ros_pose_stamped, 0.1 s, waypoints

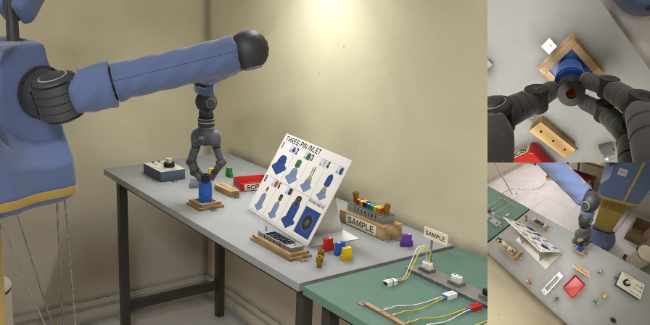R 690 -143 118, 0 0 -100, -56 83 0, 22, tips 0 -22 176, 15 22 177, -15 22 177. Camera -1012 -2245 859, 65 72 -25, 75 -66 1
pose: {position: {x: 0.6904, y: -0.1434, z: 0.1177}, orientation: {x: -0.290, y: 0.957, z: 0.002, w: 0.001}}
gripper: {position: 0.0219}
thumb: {thumb_x: 0.0000, thumb_y: -0.0223, thumb_z: 0.1756}
index: {index_x: 0.0152, index_y: 0.0219, index_z: 0.1775}
middle: {middle_x: -0.0152, middle_y: 0.0223, middle_z: 0.1772}

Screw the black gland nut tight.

pose: {position: {x: 0.6891, y: -0.1442, z: 0.1162}, orientation: {x: -0.084, y: 0.996, z: -0.001, w: 0.003}}
gripper: {position: 0.0078}
thumb: {thumb_x: 0.0000, thumb_y: -0.0031, thumb_z: 0.1681}
index: {index_x: 0.0152, index_y: 0.0056, index_z: 0.1719}
middle: {middle_x: -0.0152, middle_y: 0.0073, middle_z: 0.1722}
